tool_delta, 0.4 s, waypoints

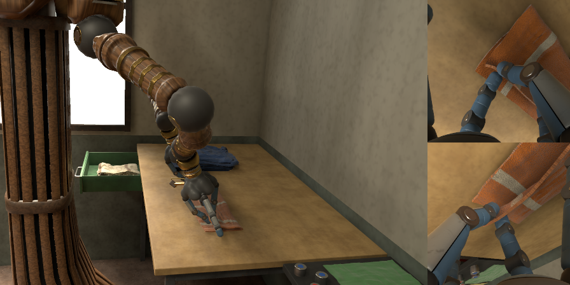R 32 631 1312, 39 92 11, 89 -40 24, 0, tips 0 -12 182, 122 0 175, -2 5 181, -116 0 177. L -71 631 1699, 39 91 11, 88 -40 24, 0, tips 0 10 180, 116 0 177, -3 -10 180, -115 0 177. Base. Camera 1484, 2 26 97, 100 -7 0

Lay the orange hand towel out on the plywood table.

R500492503498500500500t500519489i506500495m502476487r500500500 L500493503498500500501t500485491i500500500m504521487r500500500 B500500500
